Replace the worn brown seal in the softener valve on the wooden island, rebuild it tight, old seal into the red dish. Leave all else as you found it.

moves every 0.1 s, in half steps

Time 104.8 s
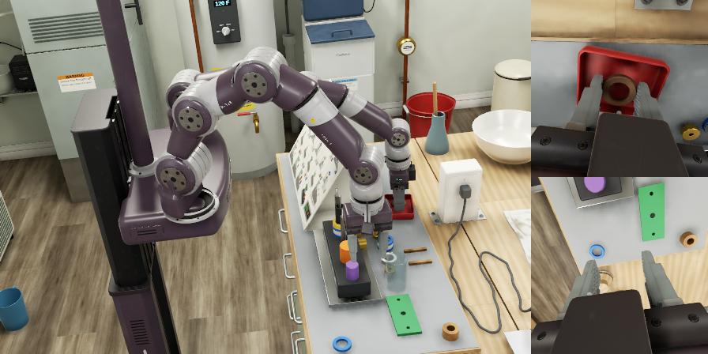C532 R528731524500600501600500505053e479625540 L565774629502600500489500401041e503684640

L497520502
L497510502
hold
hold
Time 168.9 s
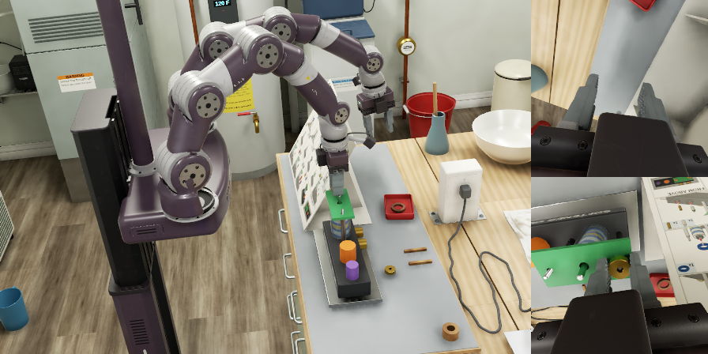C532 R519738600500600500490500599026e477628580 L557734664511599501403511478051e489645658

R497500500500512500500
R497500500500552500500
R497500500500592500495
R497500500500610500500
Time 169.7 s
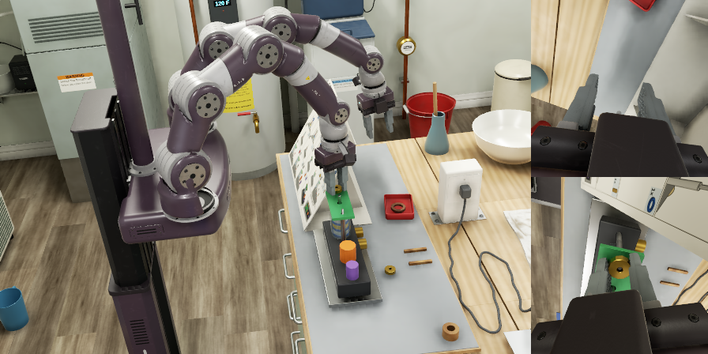C532 R519738600500600500593500537025e477628580 L557734664511599501403511478051e489645658

R497500500500614500500
R497500500500614500500
R497500500501614502500
R497500500503616500500
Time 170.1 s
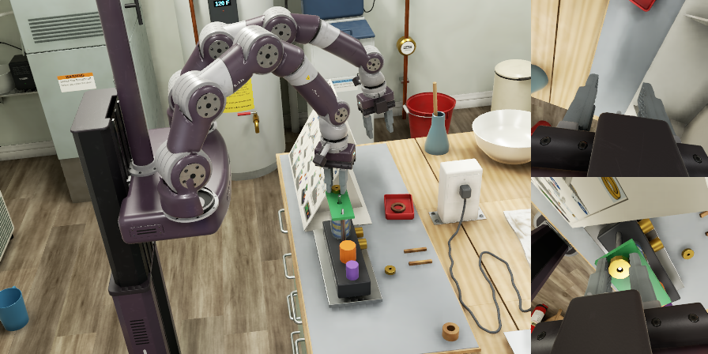C532 R519738600500600499594500466025e477628580 L557734664511599501403511478051e489645658

R497500500503616500500
R499500498501616502500
R499500498501616502500
R499500498501614502500
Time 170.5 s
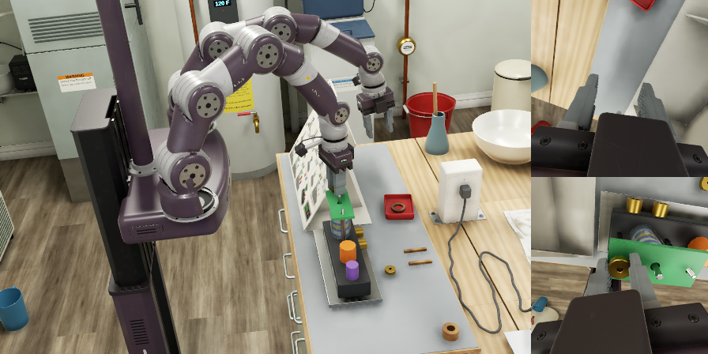C532 R519738600500600499527499404025e478628580 L557734664511599501403511478051e489645658

R499500498502614499500
R499500498502614499500
R499500498503614500500
R499500498503616500500
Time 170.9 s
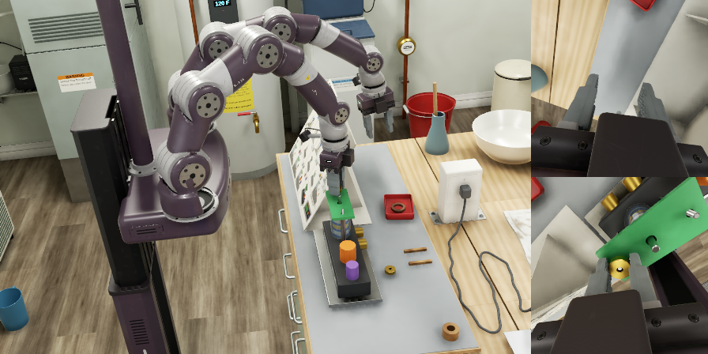C532 R519738600500600500447500415025e478628580 L557734664511599501403511478051e489645658

R499500498502616499500
R499500498500614500500
R499500498500614500500
R499500498500616500500
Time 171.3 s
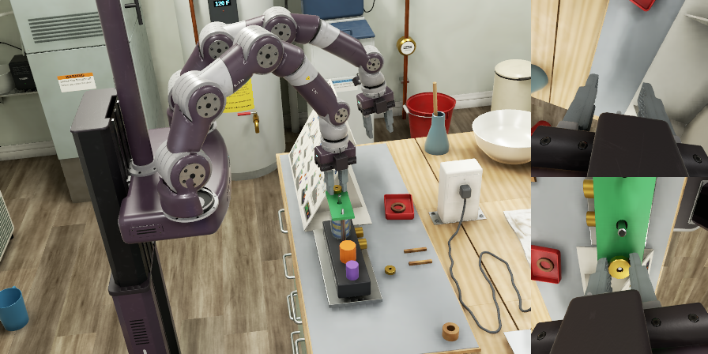C532 R519738600500600500404500472025e478628580 L557734664511599501403511478051e489645658

R499500498500614500500
R499500498502614499500
R499500498502608499500
R499500498500568500500
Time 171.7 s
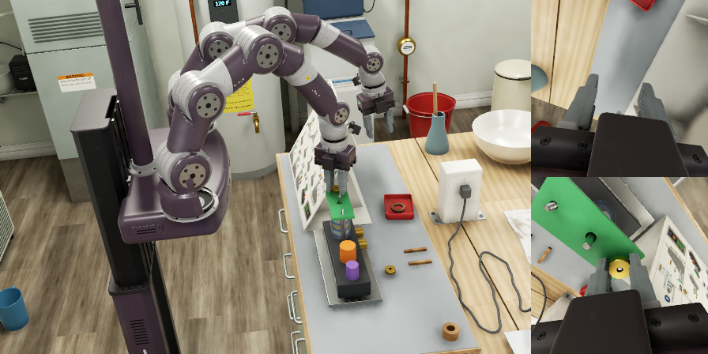C532 R519738600500600500414500551025e478628580 L557734664511599501403511478051e489645658

R499500498500526500500
hold
hold
R497498500500494500510
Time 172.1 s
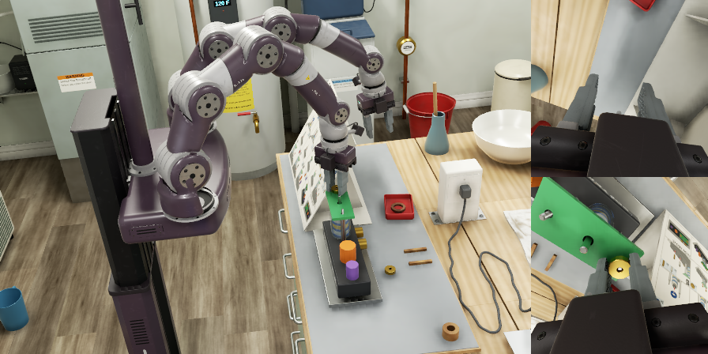C532 R519738600500600499421500561028e478628580 L557734664511599501403511478051e489645658

R496498498500484500509
R498498497500448500500
R499498498500410500500
R497498500500390500500
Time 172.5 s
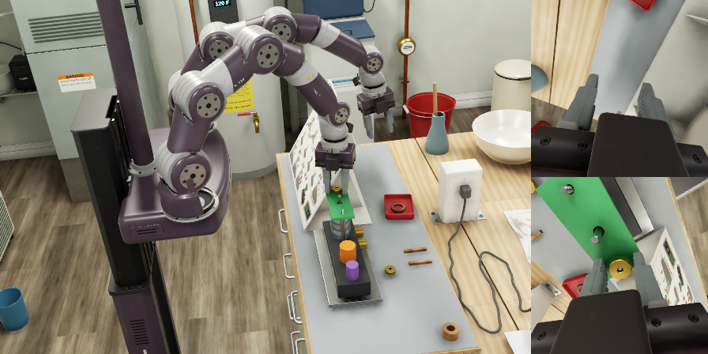C532 R519738600500600499402500519034e478628580 L557734664511599501403511478051e489645658

R497498500500386500500
R497498500500386500500
R499498498500386500500
R499498498500386500500
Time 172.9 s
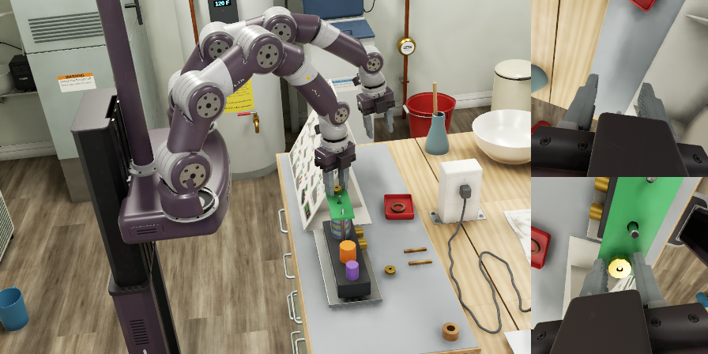C532 R519738600500600499420500440034e478628580 L557734664511599501403511478051e489645658

R498498497500386500500
R496498498500386500500
R497498500500386500500
R499500498500386500500
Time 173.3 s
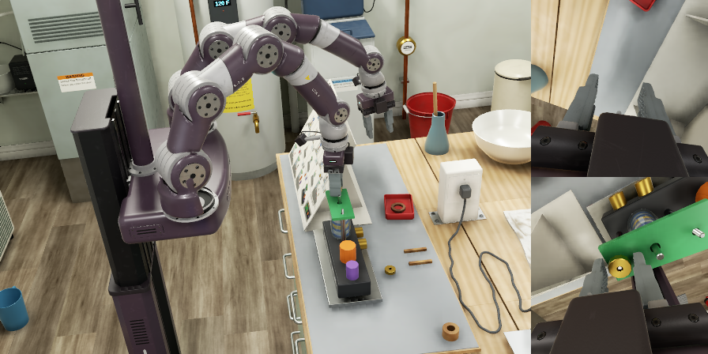C532 R519738600500600500490500400034e477628580 L557734664511599501403511478051e489645658

R499500498500386500500
R499498498500386500500
R497498500499386498500
R497498500500386497500
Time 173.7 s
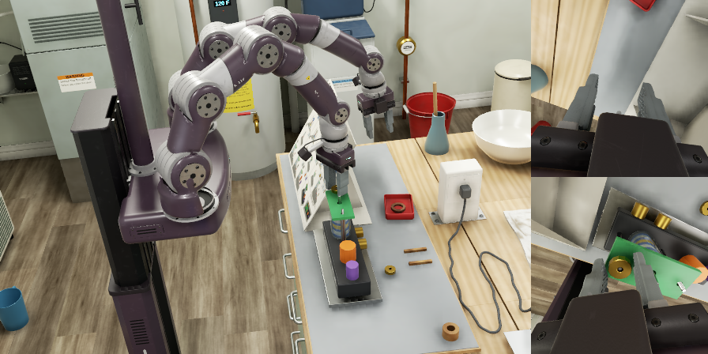C532 R519738600500600500567500426034e478628580 L557734664511599501403511478051e489645658

R496498498500388500500
R498498497500386500500
R499500498500386500500
R499500498499386498500
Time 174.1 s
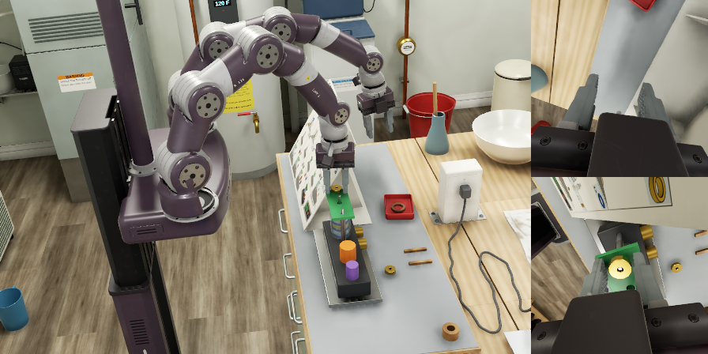C532 R519738600500600500600500500034e478628580 L557734664511599501403511478051e489645658

R499498498499386498500
R497498500499386498500
R497498500500386500500
R496498498500386500500
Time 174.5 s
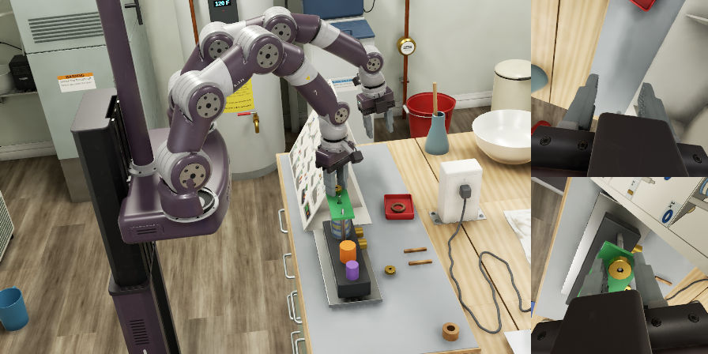C532 R519738600500600500567501574034e478628580 L557734664511599501403511478051e489645658

R499498498502386499500
R499498498502388499500
R499498498499394498500
R498498497499430498500
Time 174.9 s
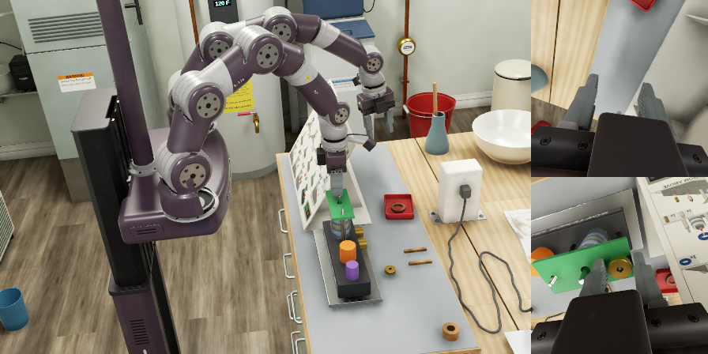C532 R519738600500600500496500600034e477628580 L557734664511599501403511478051e489645658

R497498500500470500488
R497498500500496500500
R497500500500512500500
R499500498502552499500
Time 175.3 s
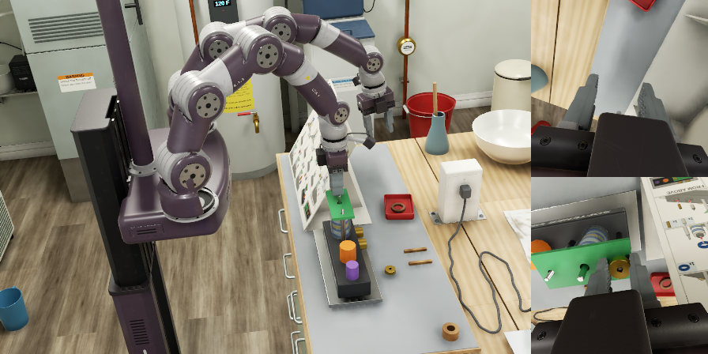C532 R519738600500600500497500600026e477628580 L557734664511599501403511478051e489645658

R499500498502592499500
R499500498501612502495
R499500498501614502500
R499500498500614500500
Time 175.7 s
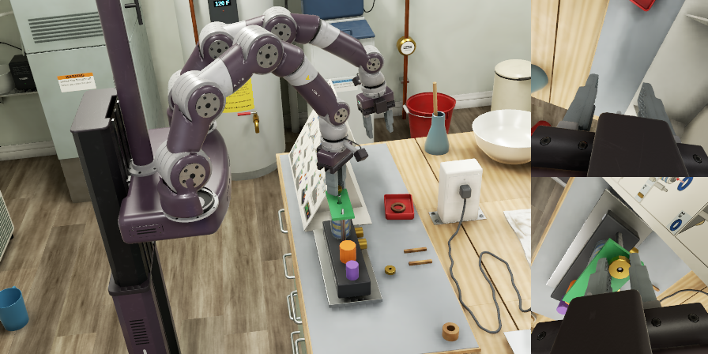C532 R519738600500600500570500572025e478628580 L557734664511599501403511478051e489645658

R499500498500614500500
R499500498500614500500
R499500498501616502500
R498500497501616502500
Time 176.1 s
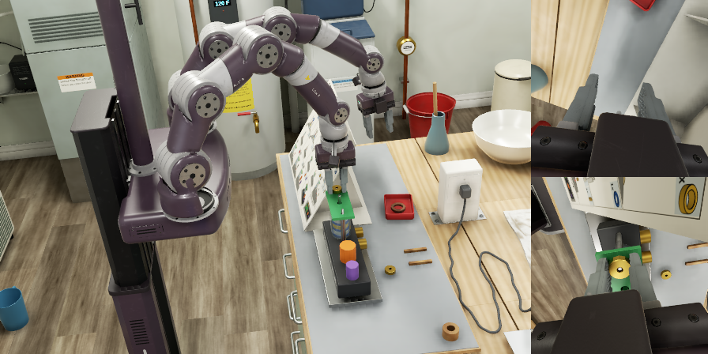C532 R519738600500600500600500507025e478628580 L557734664511599501403511478051e489645658

R498500497501616502500
R496500498500614500500
R496500498501614502500
R496500498501614502500
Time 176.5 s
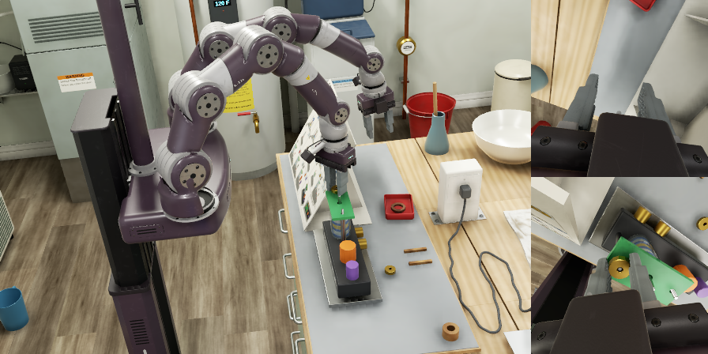C532 R519738600500600500564500423025e477628580 L557734664511599501403511478051e489645658

R496500498501616502500
R496500498501614502500
R496500498501616502500
R496500498503616500500
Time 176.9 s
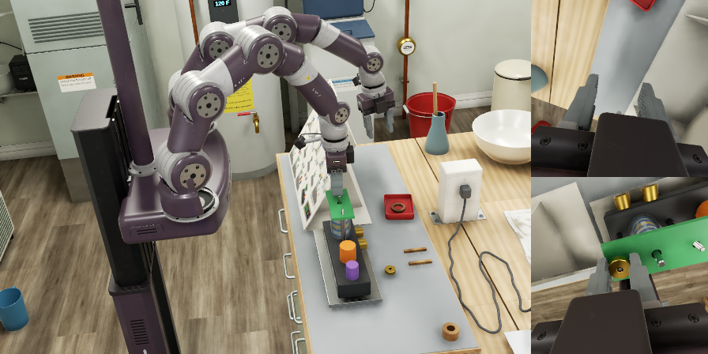C532 R519738600500600499486499401025e478628580 L557734664511599501403511478051e489645658

R496500498503614500500
R497500500501614502500
R497500500500614500500
R497500500500616500500
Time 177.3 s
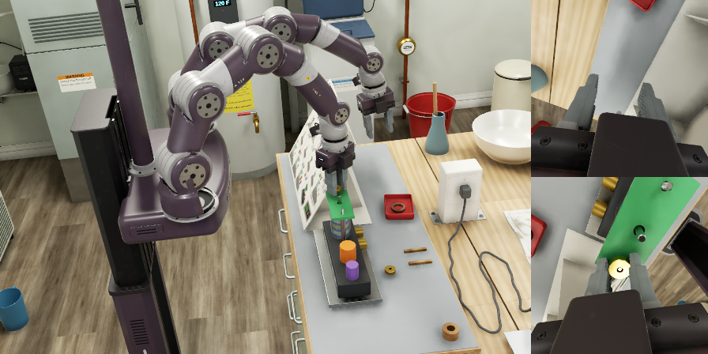C532 R519738600500600499417500444025e478628580 L557734664511599501403511478051e489645658

R497500500500616500500
R497500500502614499500
R497500500502614499500
R497500500503616500500
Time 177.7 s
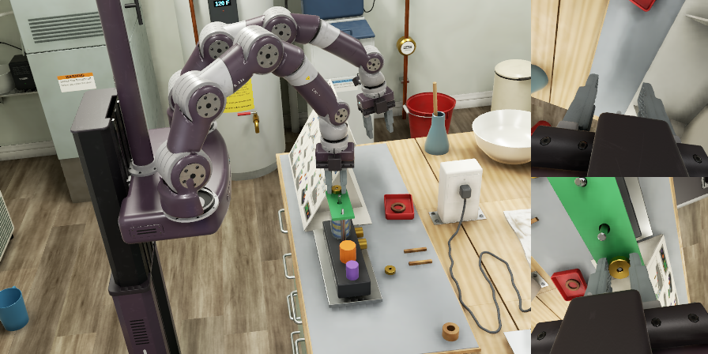C532 R519738600500600499401500514025e478628580 L557734664511599501403511478051e489645658

R497498500503608500500
R497498500500568500500
R497498500500524500500
R497498500500504500500
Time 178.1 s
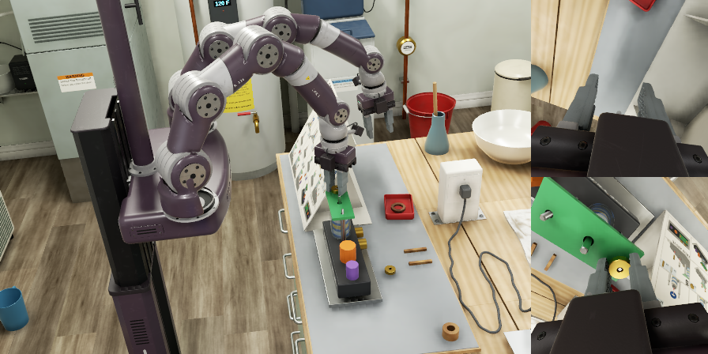C532 R519738600500600500420500561025e477628580 L557734664511599501403511478051e489645658

hold
hold
R497498500500496500510
R497498500500484500509
R499498498500448500500
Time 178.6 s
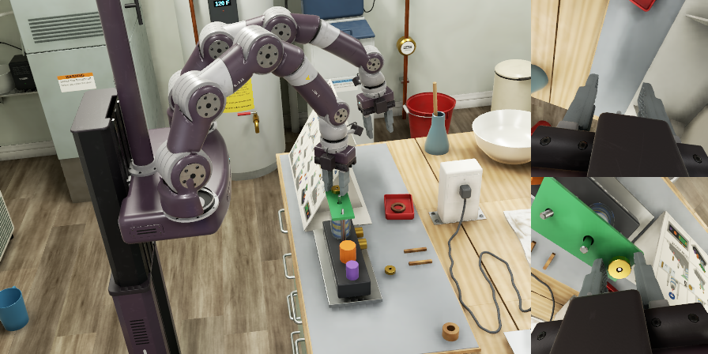C532 R519738600500600500418500557034e477628580 L557734664511599501403511478051e489645658

R499500498500410500500
R499500498500390500500
R499498498500386500500
R499498498500386500500
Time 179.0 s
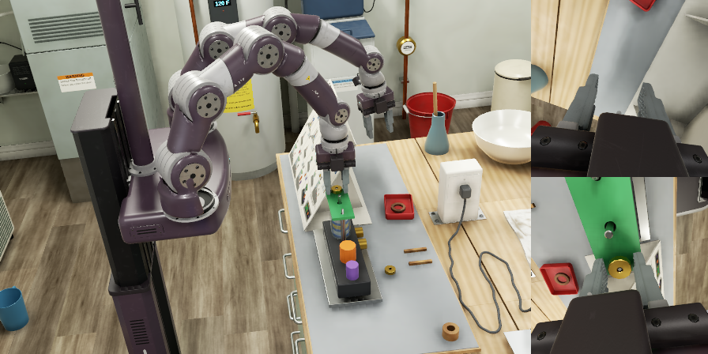C532 R519738600500600500400500499034e478628580 L557734664511599501403511478051e489645658

R497498500502386499500
R497498500502386499500
R498498497499386498500
R498498497499386498500
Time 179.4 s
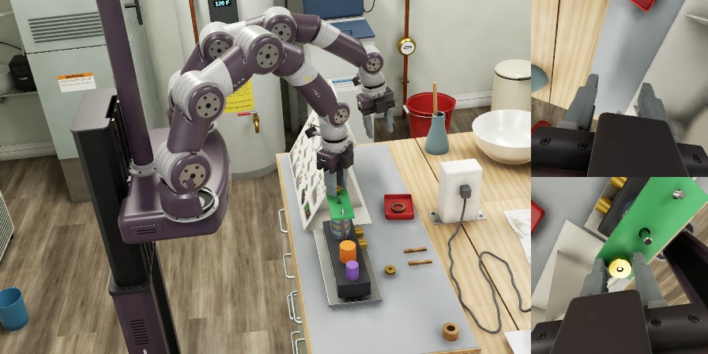C532 R519738600500600500434500425034e477628580 L557734664511599501403511478051e489645658

R497498500500386500500
R497498500500386500500
R499500498499386498500
R498500497499386498500
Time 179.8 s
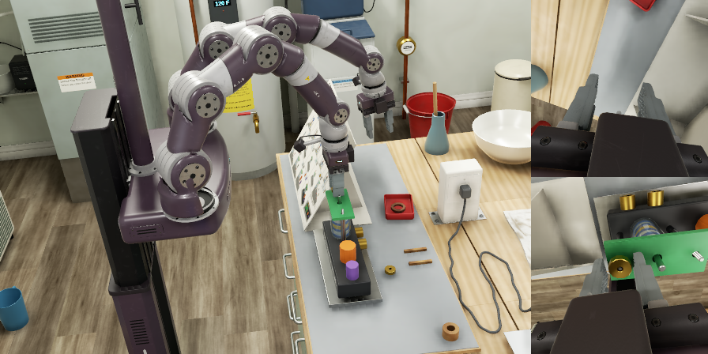C532 R519738600500600500521500402034e477628580 L557734664511599501403511478051e489645658

R496498498500386500500
R497498500500386500500
R499498498499386498500
R499498498499386498500
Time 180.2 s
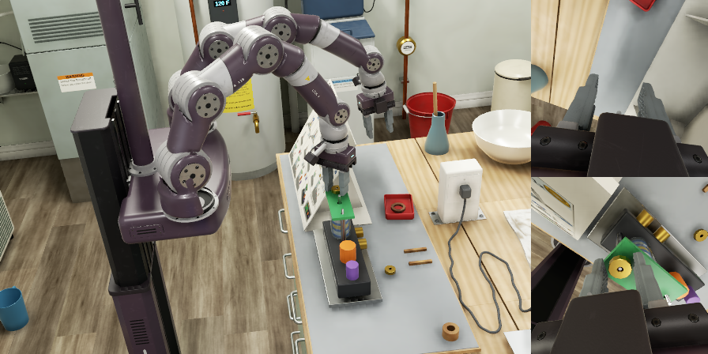C532 R519738600500600500581500441034e478628580 L557734664511599501403511478051e489645658

R499498498499386498500
R497500500499388498500
R497500500499388498500
R498498497500386500500
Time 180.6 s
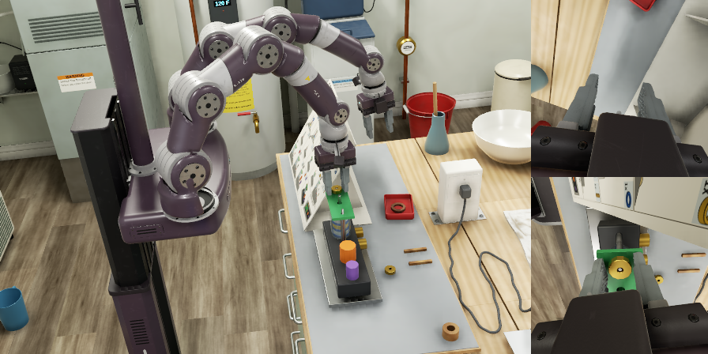C532 R519738600500600500595500530034e477628580 L557734664511599501403511478051e489645658

R498498497500386500500
R499498498500386500500
R497498500499386498500
R497498500500386497500
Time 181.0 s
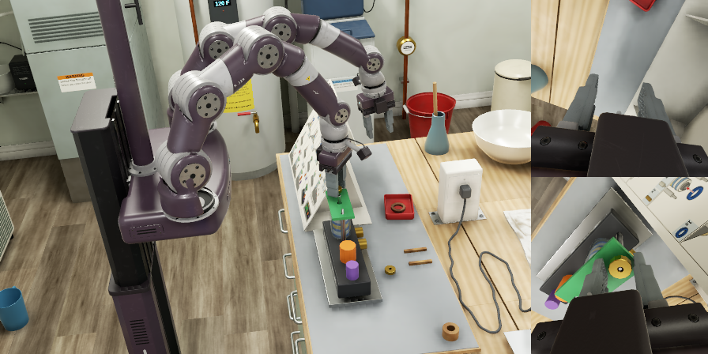C532 R519738600500600500542500591034e478628580 L557734664511599501403511478051e489645658

R497498500502394499500
R499498498500430500500
R499498498500470500483
R499498498500496500500
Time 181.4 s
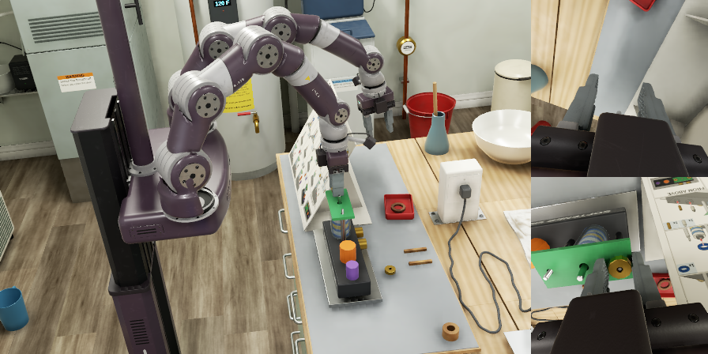C532 R519738600500600500491500600032e478628580 L557734664511599501403511478051e489645658

R499498498500512500500
R499498498500548500500
R499500498500586500500
R499500498500604500490
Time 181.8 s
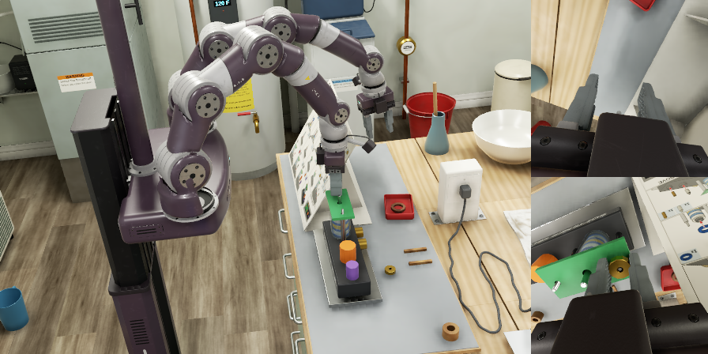C532 R519738600500600500523500597025e478628580 L557734664511599501403511478051e489645658

R499500498500606500500
R499500498500608500500
R499500498500608500500
R499500498501608502500
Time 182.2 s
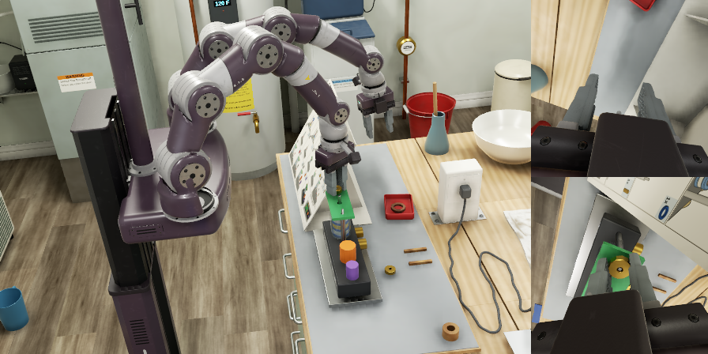C532 R519738600500600499585500553025e478628580 L557734664511599501403511478051e489645658

R498500497501606502500
R498500497500606500500
R498500497500608500500
R498500497500608500500
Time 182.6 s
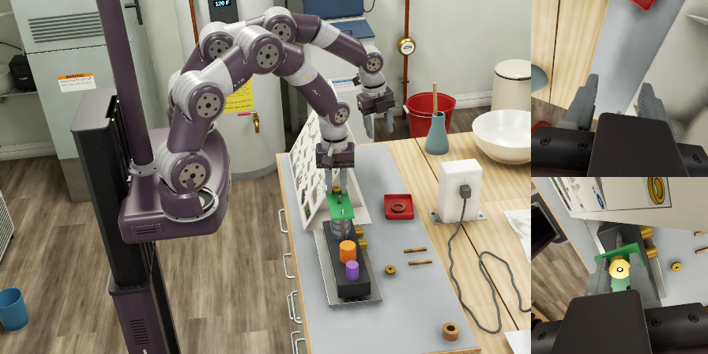C532 R519738600500600500598500478025e478628580 L557734664511599501403511478051e489645658

R498500497500608500500
R496500498502606499500
R496500498503606500500
R496500498501606502500
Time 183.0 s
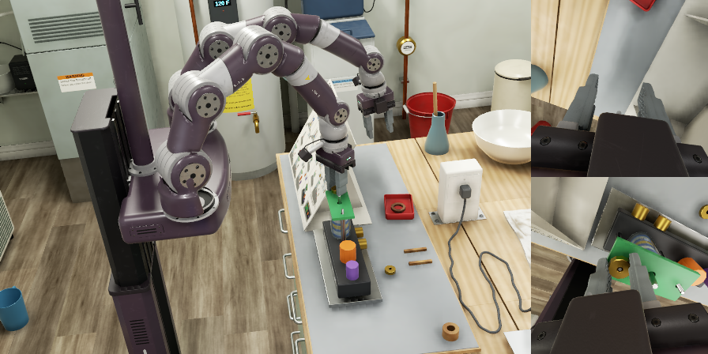C532 R519738600501600500554499416025e477628580 L557734664511599501403511478051e489645658

R496500498501602502500
R496498498501578502500
R496498498501550502500
R496498498501536502500
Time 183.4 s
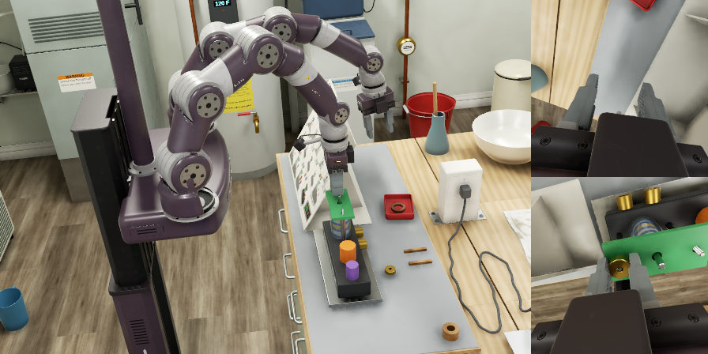C532 R519738600500600499500499400025e477628580 L557734664511599501403511478051e489645658

R496500498501534502500
R496500498500534500500
R496500498502534499500
R497498500502534499500
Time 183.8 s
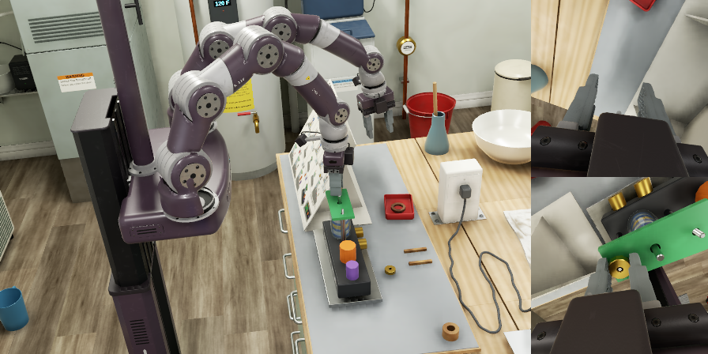C532 R519738600500600499476500403025e477628580 L557734664511599501403511478051e489645658

R497498500501532502500
R497498500501526502500
R497498500500518500500
R497498500500514500500
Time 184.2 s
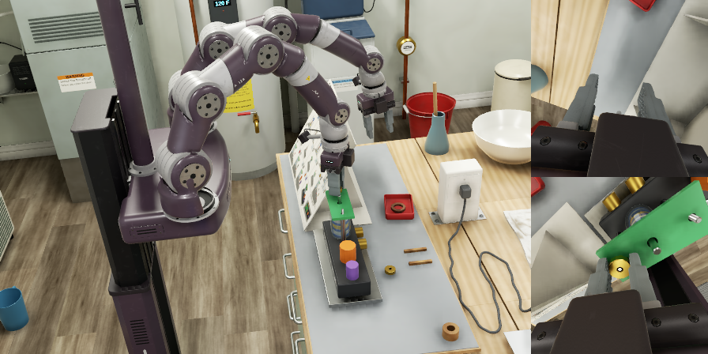C532 R519738600500600500460500408025e478628580 L557734664511599501403511478051e489645658

R497498500500514500500
R497498500500498500500
hold
hold
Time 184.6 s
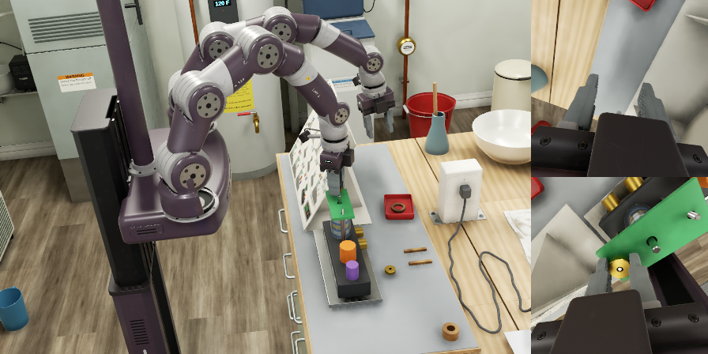C532 R519738600500600499458500409025e478628580 L557734664511599501403511478051e489645658

hold
hold
R499498498500498500515
hold
hold
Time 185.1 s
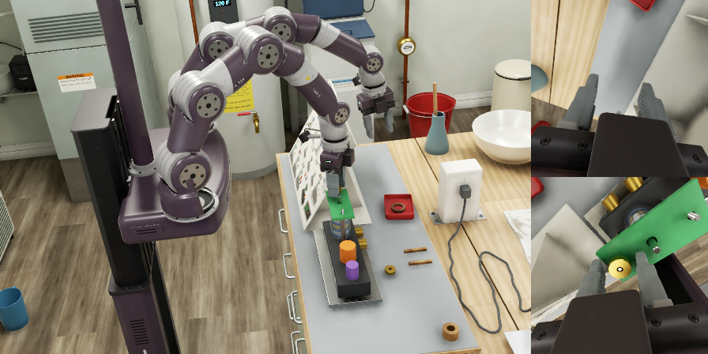C532 R519738600500600499459499409040e478628580 L557734664511599501403511478051e489645658

hold
R497494500
R497476500
R502460493500492500500
R513456477500466500500
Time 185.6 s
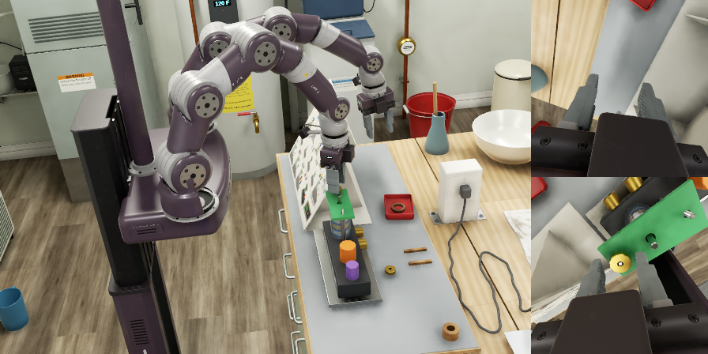C532 R519735600500600499460499409040e476626579 L557734664511599501403511478051e489645658

R526462462500440500500
R541480448500418500500
R547492440500404500500
R549498436499398498500
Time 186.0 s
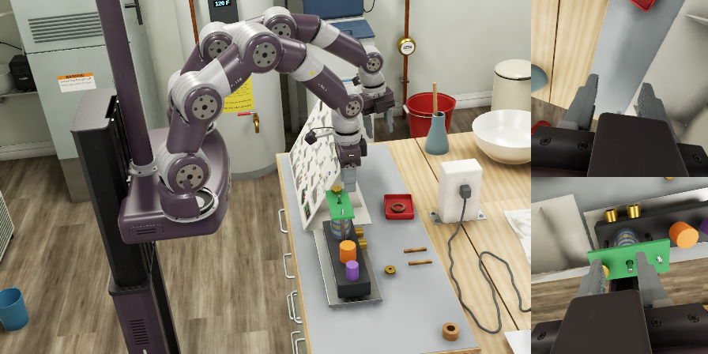C532 R527729590500600500515500401040e478625573 L557734664511599501403511478051e489645658

R548498437499398498500
R546500439499398498500
R546504442499398498500
R541512445498396497500
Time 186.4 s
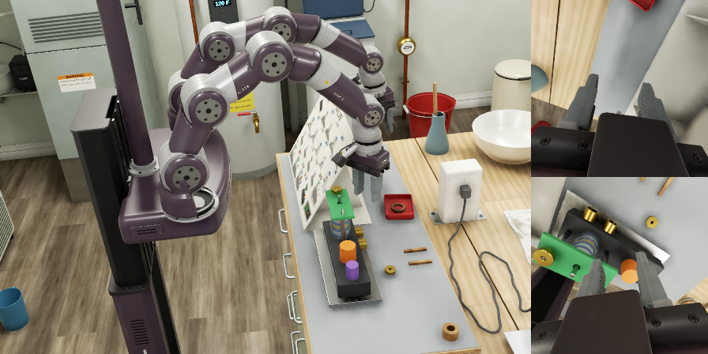C532 R537730578499600501578501438040e484628567 L557734664511599501403511478051e489645658

R537520450498400497500
R534528456499406498500
R532546460499420498500
R527580463500454497500
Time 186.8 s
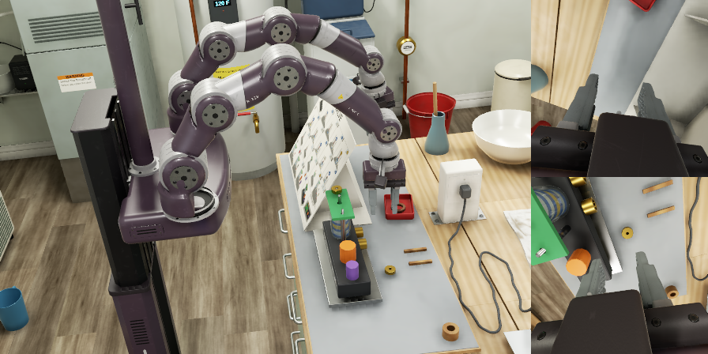C532 R544734569499600500600501494040e491635563 L557734664511599501403511478051e489644658

R521610471
R512622483
R503614495
R497586500
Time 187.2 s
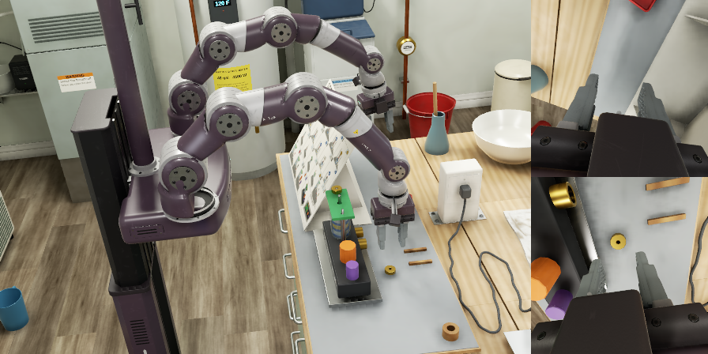C532 R548760564499600501600501507040e500651561 L557734664511599501403511478051e489644658

R496552501
R496522501
R496506501499500498500
hold
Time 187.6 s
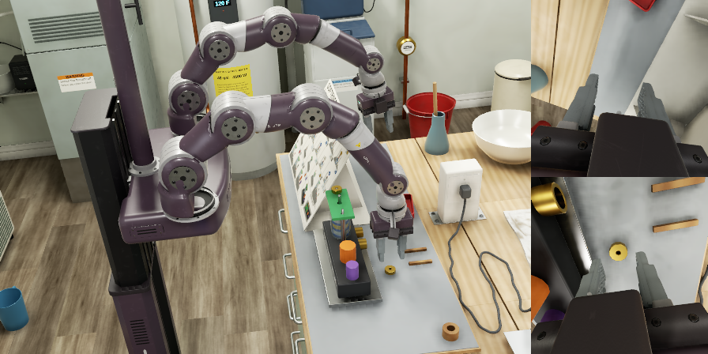C532 R548767564500600501600500507040e502656561 L557734664511599501403511478051e489644658

hold
R499514498
R498528497500502500500
R495540497
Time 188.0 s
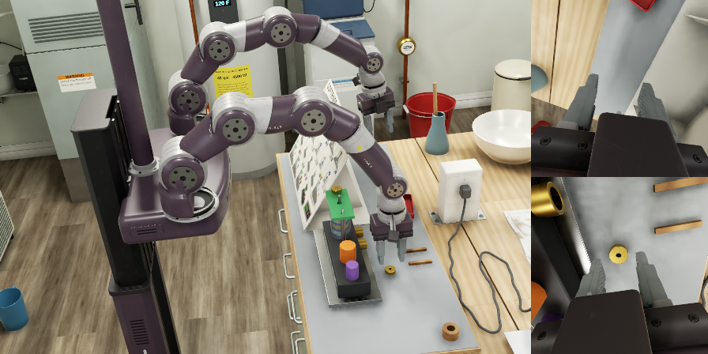C532 R548770564500600500600500506040e503659561 L557734664511599501403511478051e489644658

R496542498
R496536498
R497524500
R497514500
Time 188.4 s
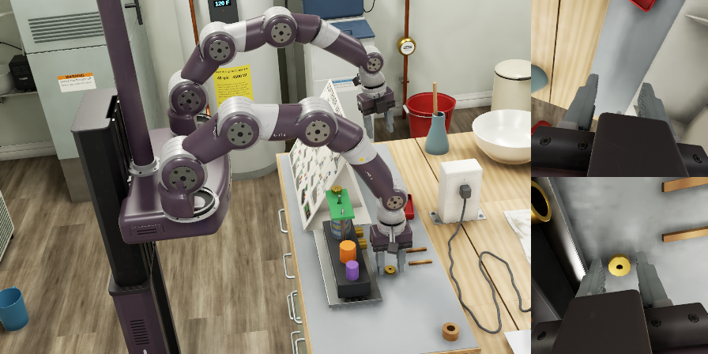C532 R547777564500600500600500506040e504665561 L557734664511599501403511478051e489644658

hold
hold
hold
R497496500500502500479
hold
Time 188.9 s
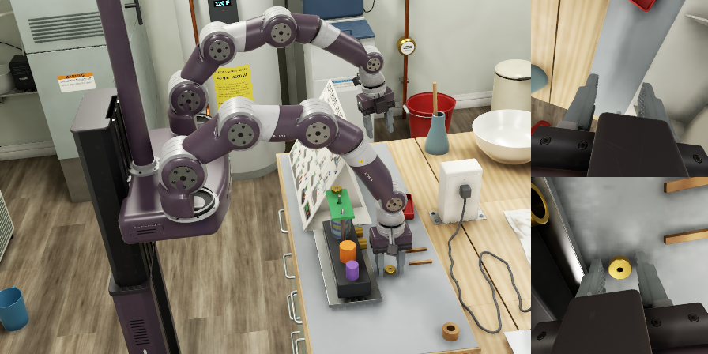C532 R547778564500600500600500506040e505665561 L557734664511599501403511478051e489644658

hold
hold
R500490500
R500474500499500498492
